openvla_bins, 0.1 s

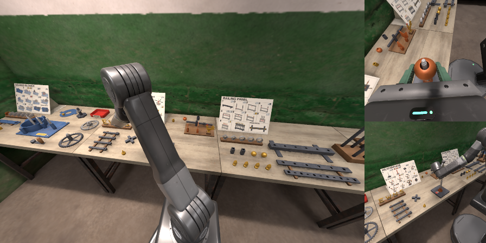R -146 38 770, 73 45 52, 19 60 -78, 54. Base. Head 7 38. Camera 736, 0 -79 -61

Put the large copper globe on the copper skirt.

129 137 135 128 128 128 87 128 128 128 128 128
